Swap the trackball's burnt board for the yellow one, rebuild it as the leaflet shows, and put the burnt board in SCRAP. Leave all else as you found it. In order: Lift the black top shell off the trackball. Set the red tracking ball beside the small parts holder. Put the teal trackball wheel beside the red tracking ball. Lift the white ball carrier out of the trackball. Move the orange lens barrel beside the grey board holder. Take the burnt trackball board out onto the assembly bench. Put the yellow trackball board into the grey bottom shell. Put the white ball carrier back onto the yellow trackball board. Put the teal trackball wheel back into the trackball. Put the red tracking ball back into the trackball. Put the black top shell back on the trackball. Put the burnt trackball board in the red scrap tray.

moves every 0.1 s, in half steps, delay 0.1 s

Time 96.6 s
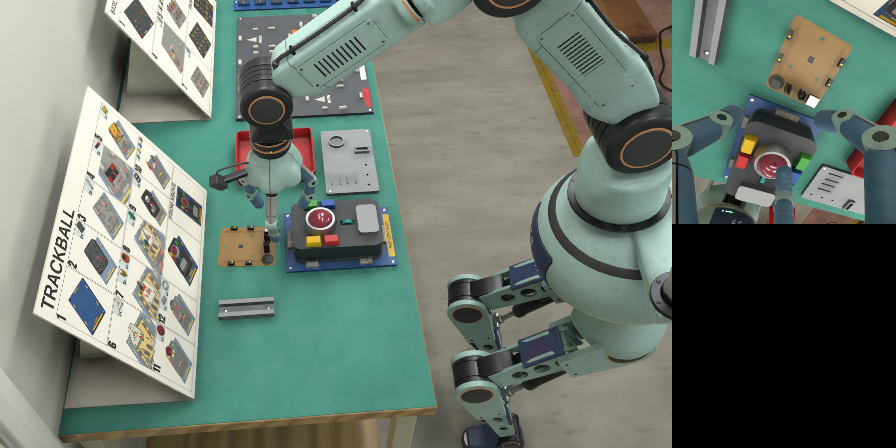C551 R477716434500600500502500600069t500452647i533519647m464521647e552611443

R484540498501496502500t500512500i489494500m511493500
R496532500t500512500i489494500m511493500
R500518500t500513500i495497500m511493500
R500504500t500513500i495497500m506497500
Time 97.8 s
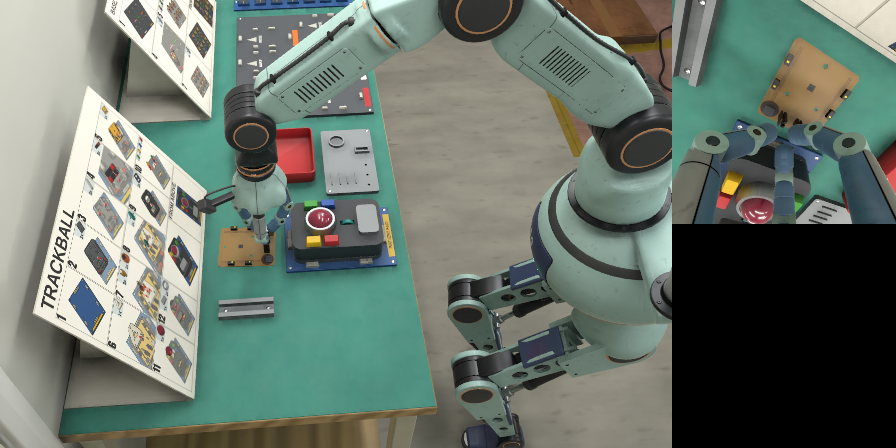C551 R472728433500600500497500600014t500483646i512507645m487507645e545619442

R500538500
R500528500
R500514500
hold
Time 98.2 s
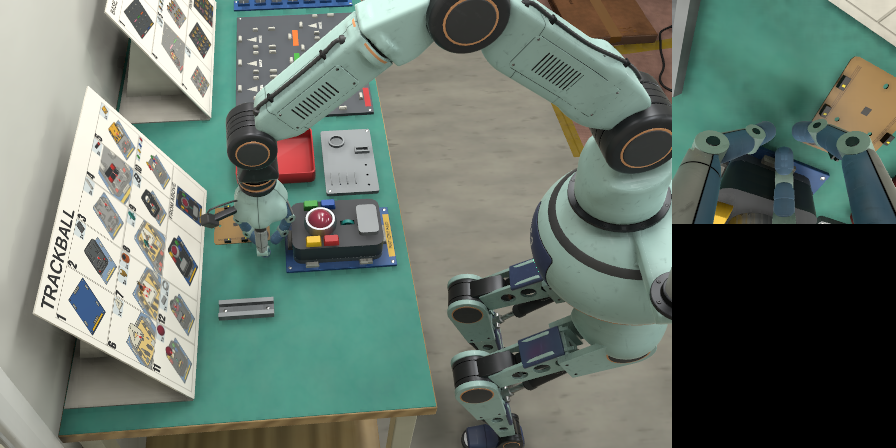C551 R472736433500600500497500600019t500482647i515509646m485509646e542623442

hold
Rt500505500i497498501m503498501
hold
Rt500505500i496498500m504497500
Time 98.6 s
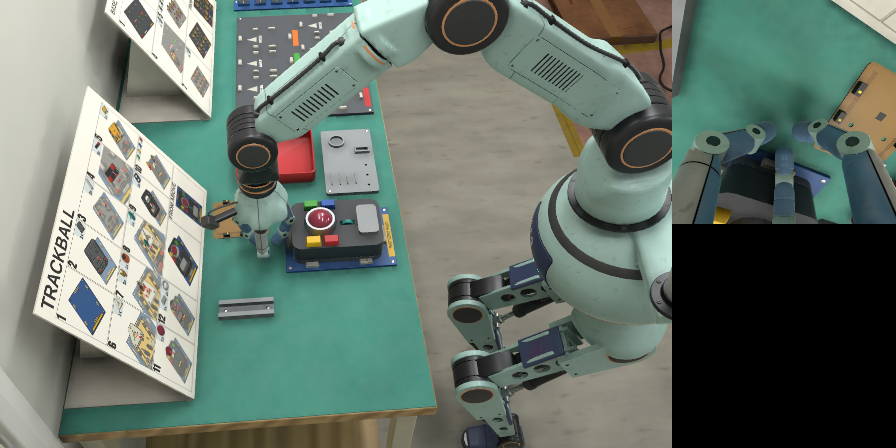C551 R472736433500600500497500600018t500483647i515508646m485509646e542623442

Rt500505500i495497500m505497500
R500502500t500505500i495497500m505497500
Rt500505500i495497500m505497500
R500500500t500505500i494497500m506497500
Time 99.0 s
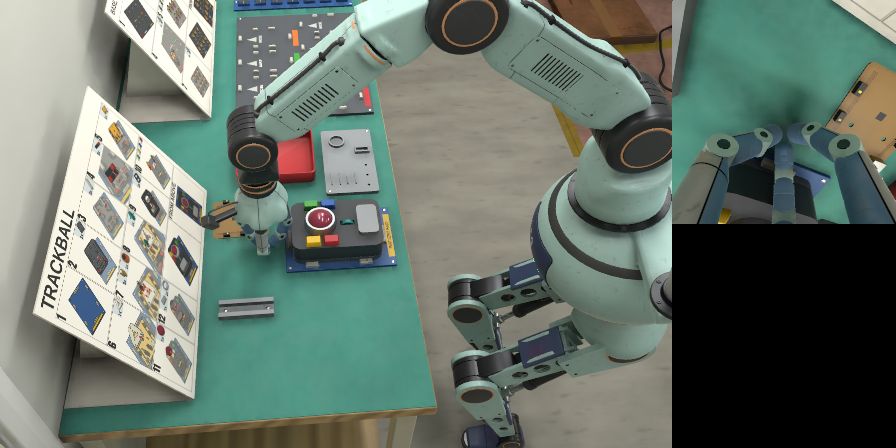C551 R472736433500600500497500600006t500490647i510506647m490506647e542623442

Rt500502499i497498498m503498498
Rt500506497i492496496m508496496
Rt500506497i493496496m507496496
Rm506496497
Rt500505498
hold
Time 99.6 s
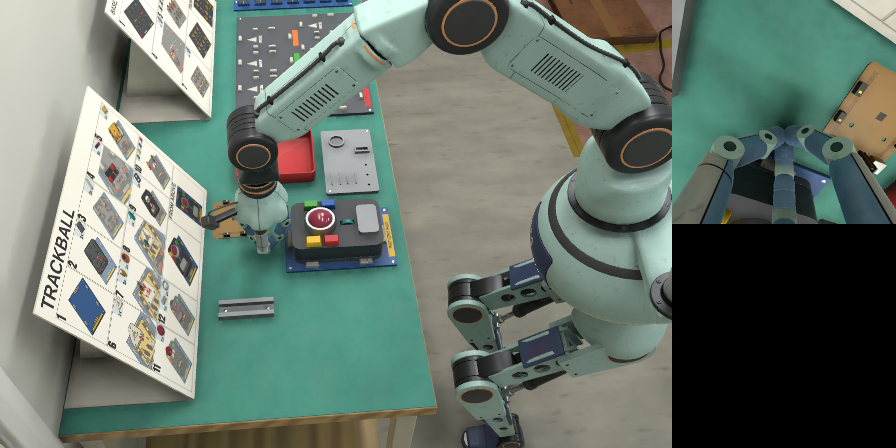C551 R472736433500600500497500600000t500493647i507504647m493504647e542623442

R500498500
R500484500t500501499i498498498m502498498
R499468503t500494499i504502499m496502499
R495456519500498500500t500490499i508504499m492504499
R489456540500494500500t500491500i508505500m492505500
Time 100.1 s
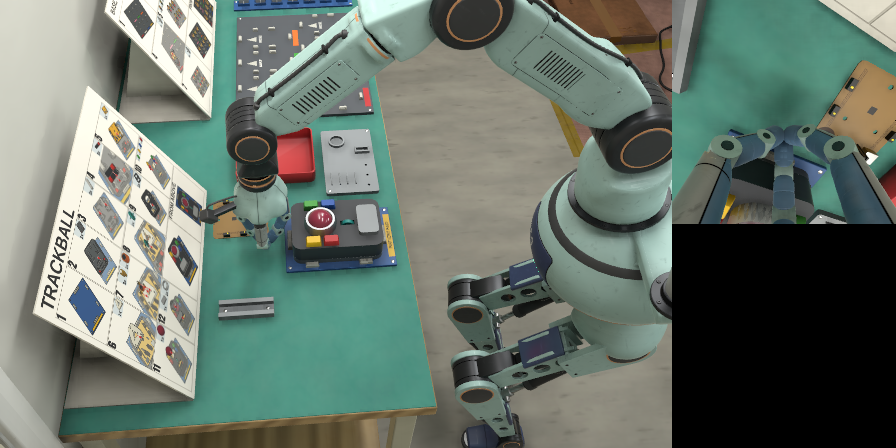C551 R472732434500600500497500600003t500490646i508504646m492504646e543621442

R485472561500492500500
R482490569500490500500
R486500557499492498500
R490500537500496500500
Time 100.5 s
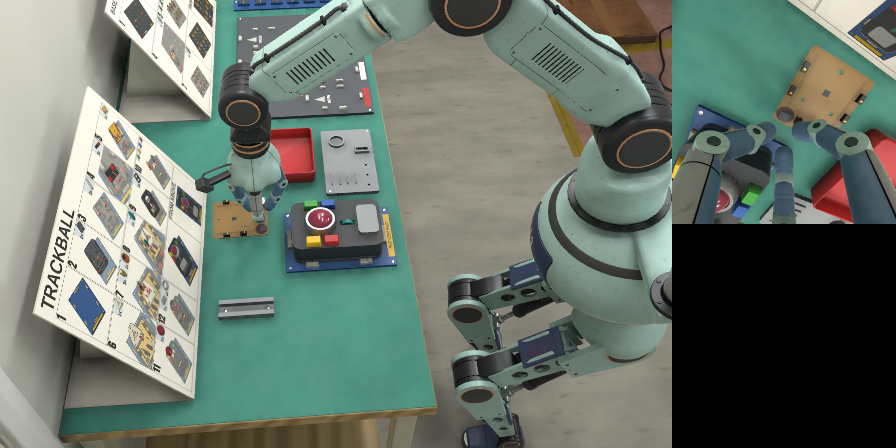C551 R469727447500600500491500600019t500483647i515509647m485509647e544620448

R497500517500498500500
R500500504
hold
R500500500
R500504500
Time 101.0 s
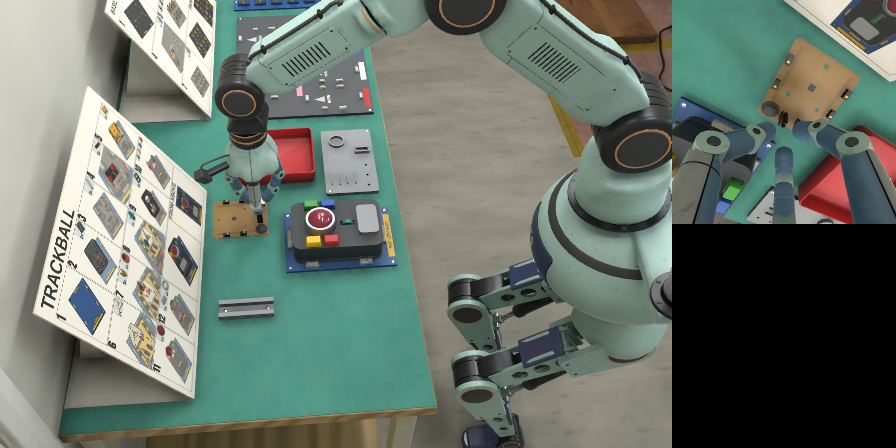C551 R468727450500600500489500599019t500483647i515509647m485509647e543621450

R500520500
R500538500
R498544501
R500540500
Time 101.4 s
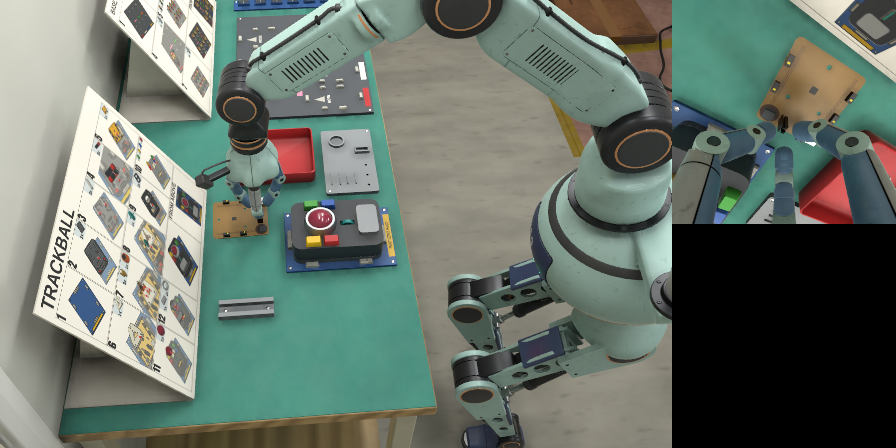C551 R468731450500600500489500599019t500483647i515509647m485509647e541623450

R500524500
R500508500
hold
Rt500505500i495497500m505497500
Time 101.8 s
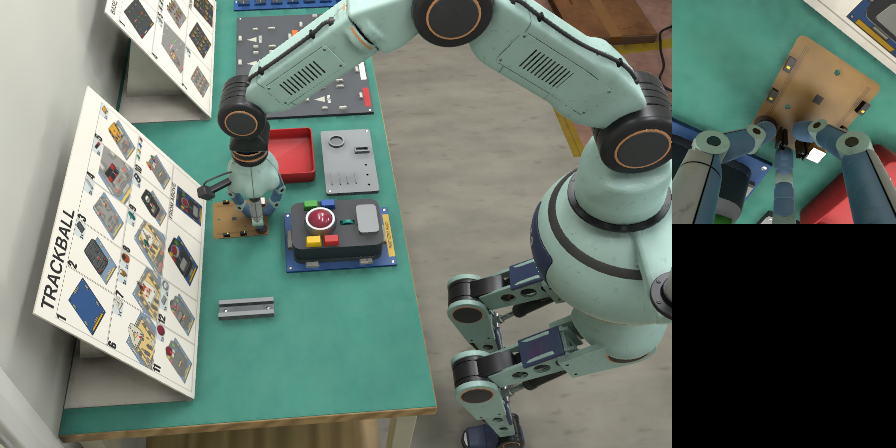C551 R468737450500600500489500599019t500483647i515509647m485509647e539625450

hold
Rt500506500
Rt500506500i495497500m505497500
Rt500501500i495497500m501499500
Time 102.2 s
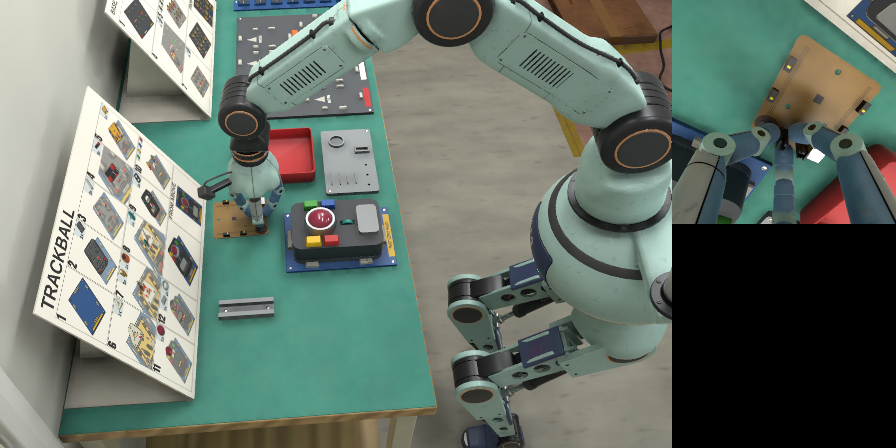C551 R468737450500600500489500599010t500487647i511507647m488507647e539625450

Rt500502499i498499499m503498499
Rt500505497i494496496m507496496
Rt500508496i493496494m509495494
Rt500506497i494497496m507496496
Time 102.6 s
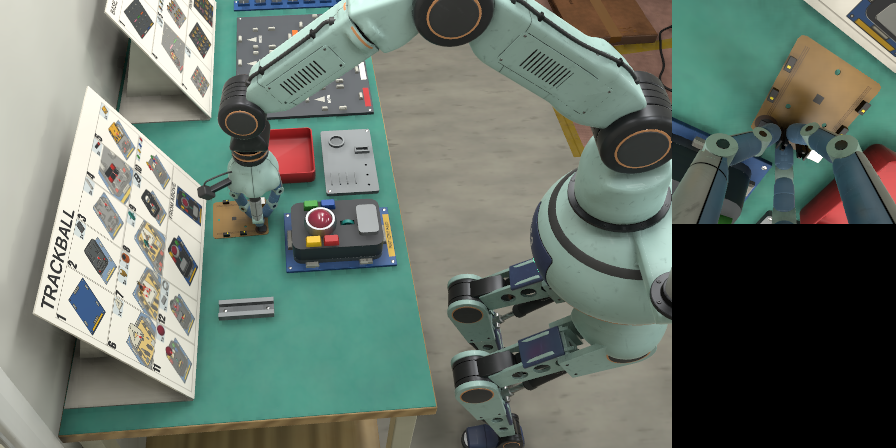C551 R468737450500600500489500599008t500488647i510506647m489506648e539625450

hold
hold
R500494500
R500484500
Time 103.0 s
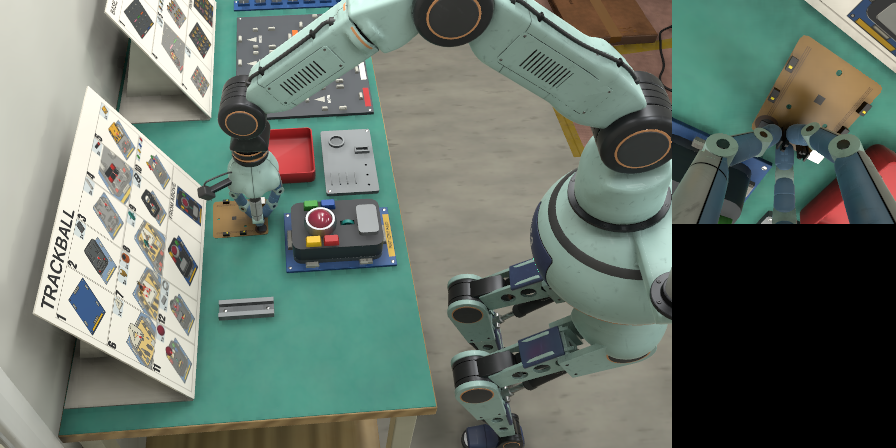C551 R468736450500600500489500599007t500489647i510506646m490507647e540625450

R500464500
R502446504
R506434524
R515436548
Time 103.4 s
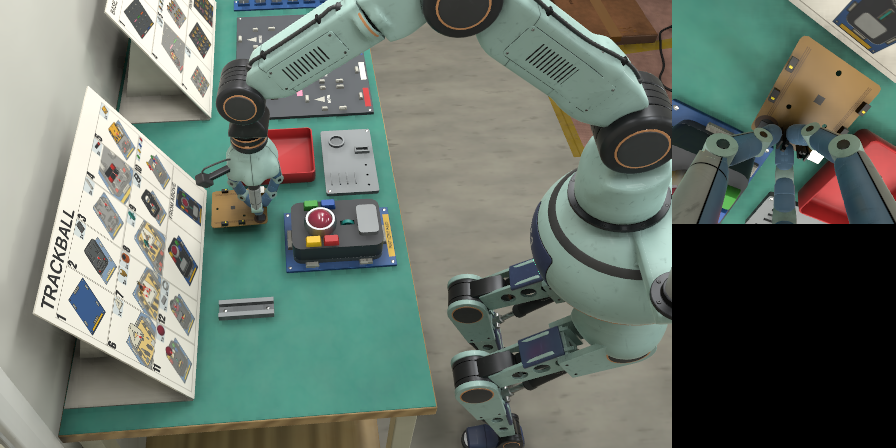C551 R468728451500600500489500599007t500489647i510506646m490507647e542622450

R523460573
R529486590500502500500
R531498600m506495496
R530502598500502500500
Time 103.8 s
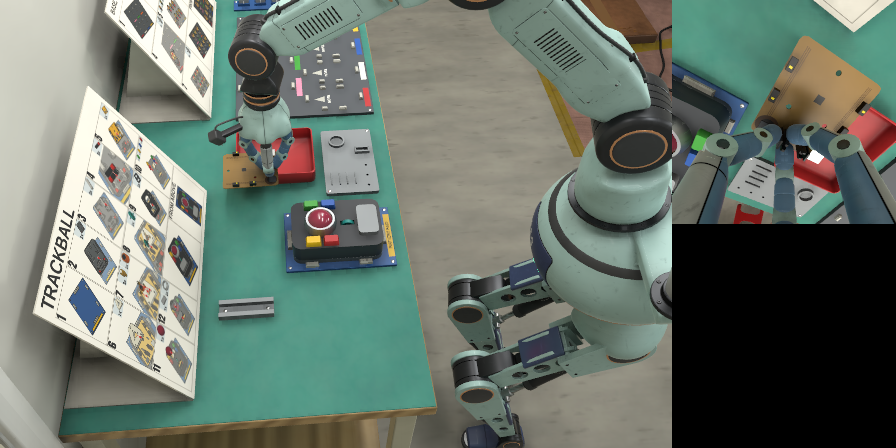C551 R473720468500600500490500600007t500489647i510506646m490507647e548616456

R526506589
R524514579502502499500
R515522548
R505526517
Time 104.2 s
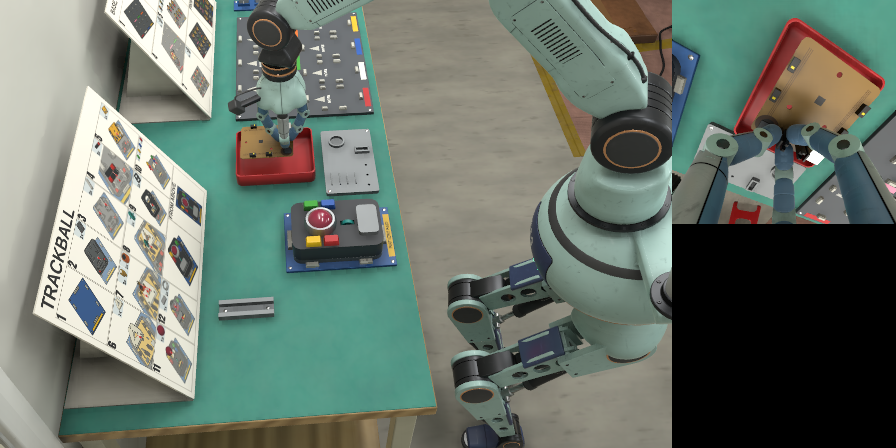C551 R479723487500600500492500600007t500489647i510506646m489506647e550615465

R502518504t500506497i494496497m507495496
hold
Ri494495497
Ri493495496m508494496
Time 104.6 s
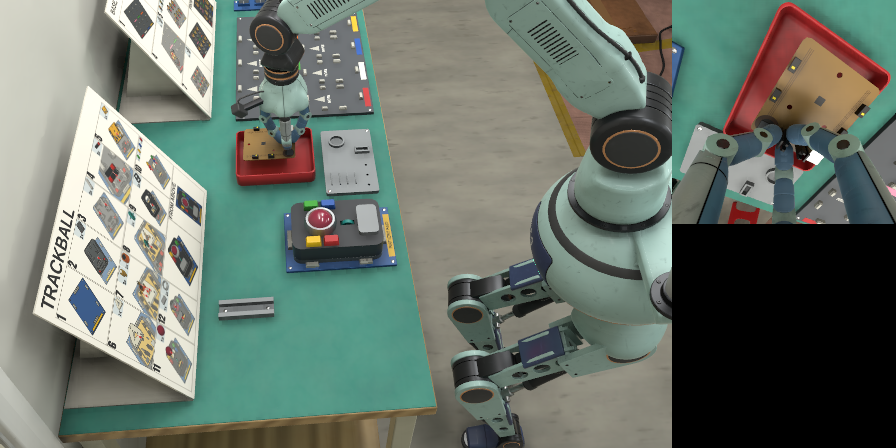C551 R479726488500600500492500600007t500489647i510506647m489506647e549616465

R500502500
R499516498502496504500
R498532496501494506500
R499538498500494504500
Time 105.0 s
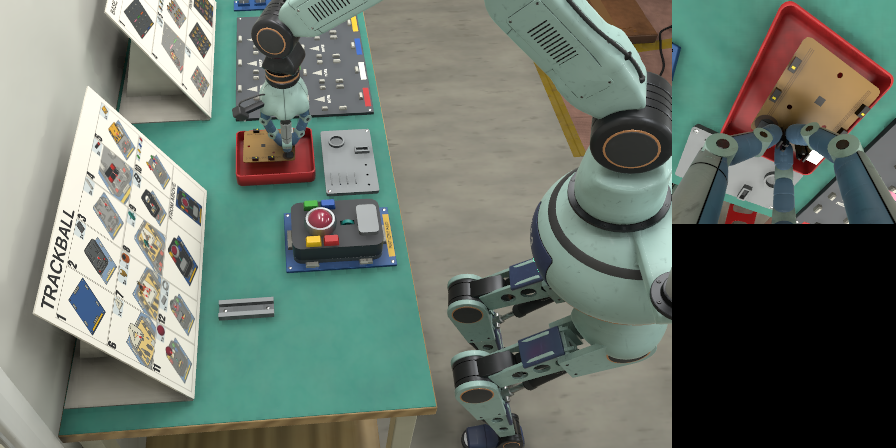C551 R479728488498600501490499599007t500489647i510505647m489506647e549617465

R500538500501498502500
R500530500
R500518500t500505498i495497497m506496497
Rt500502499i498499499m502499499
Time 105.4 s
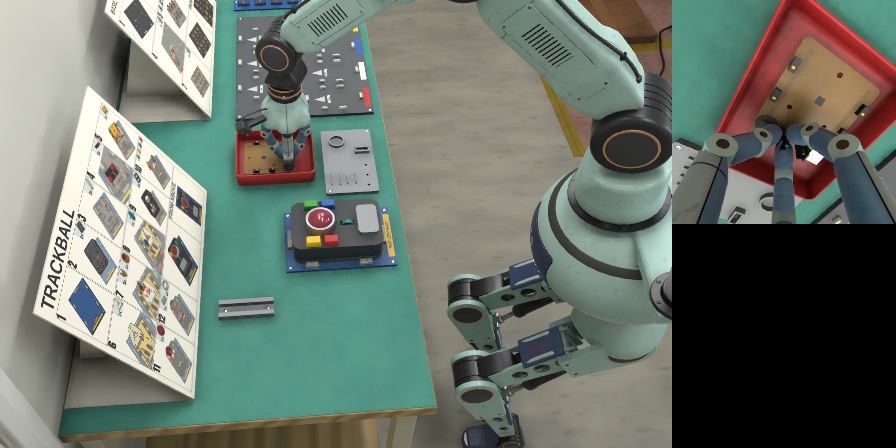C551 R479735487497600501488499599007t500489647i510505647m489506647e546619466

R500502500t500499500i501501500m499501500
Rt500497500i503502500m497502500
Rt500495500i505502500m496502500
Rt500491500i507504500m493504500
Rt500494500m495503500
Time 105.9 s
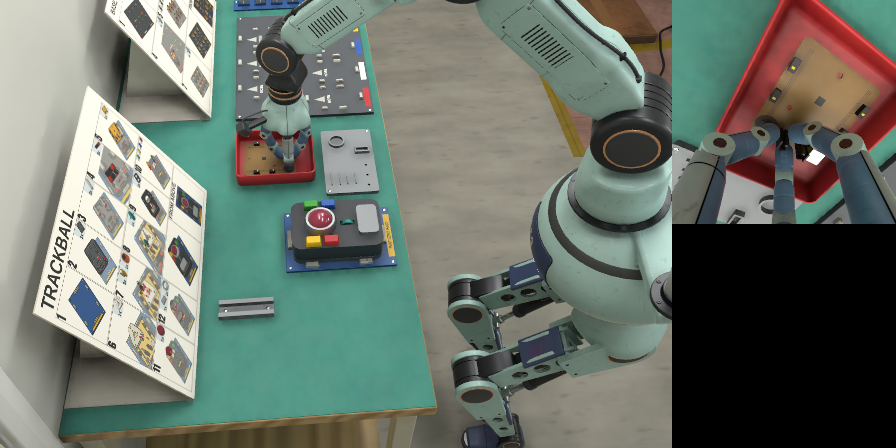C551 R479736487497600501488499599013t500486647i512507647m487508647e546620466

Ri503502500
hold
hold
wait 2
R500482500m501500500
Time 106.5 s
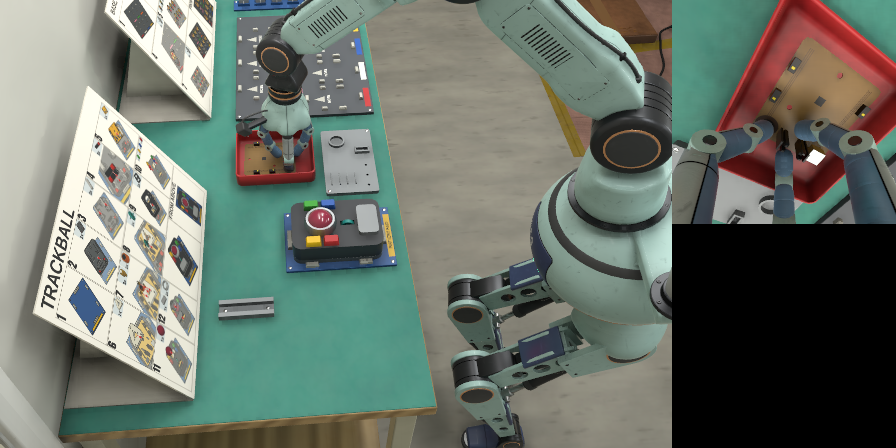C551 R479736487497600501488499599024t500480647i517510647m482510647e546620466

R500462500
R502438499
R504420500t500495500i505503500m495502500
R521410502t500487500i511507500m489506500
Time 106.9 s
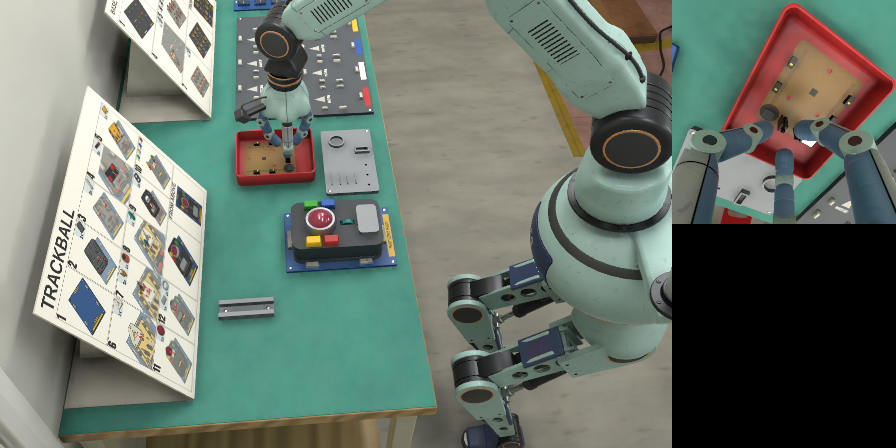C551 R479726487497600501488499599024t500480647i517510647m483510647e549616465

R538412503
R553426505
R559440505
R545458504
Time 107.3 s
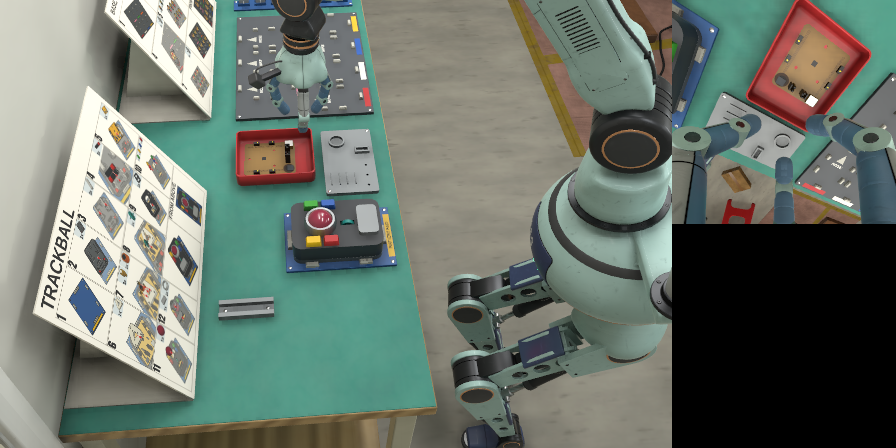C551 R488708488496600501488499599048t500467647i527516647m473516647e561605462

R529474502i501500500
R513490501
hold
R500500500
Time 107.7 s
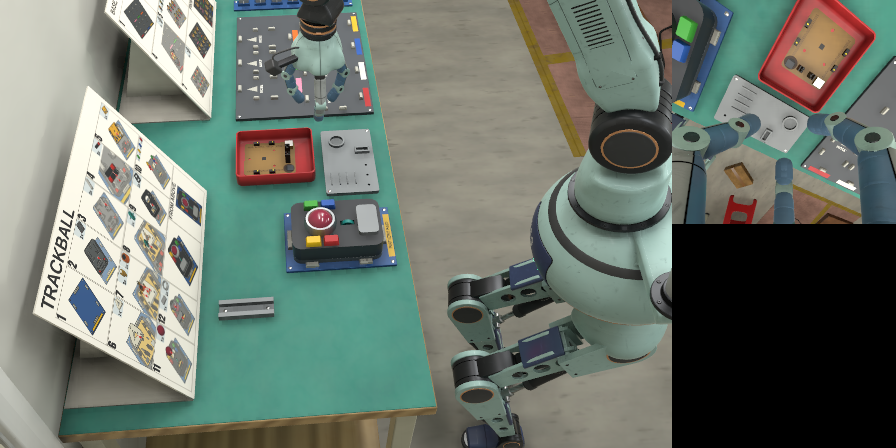C551 R494703489497600501488499599050t500467647i528516647m472516647e568600461

hold
hold
hold
hold
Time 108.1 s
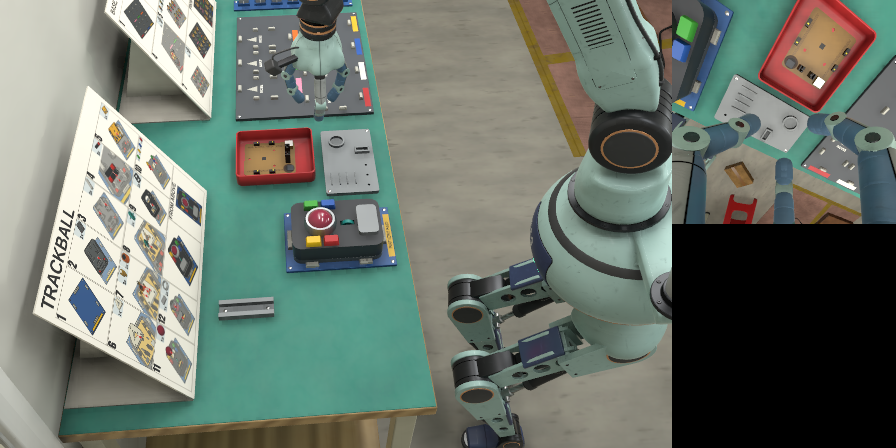C551 R494703489497600501488499599050t500467647i529516647m472516647e567600461

hold
hold
hold
hold
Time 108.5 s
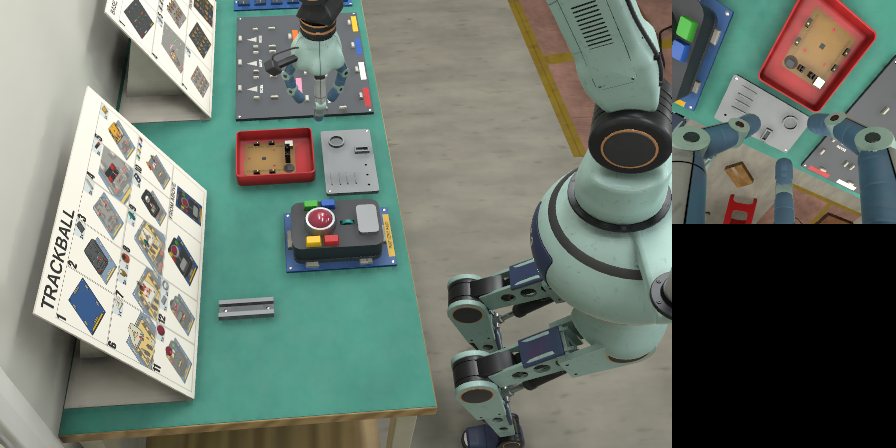C551 R494703489497600501488499599050t500467647i529516647m472516647e567600461

done
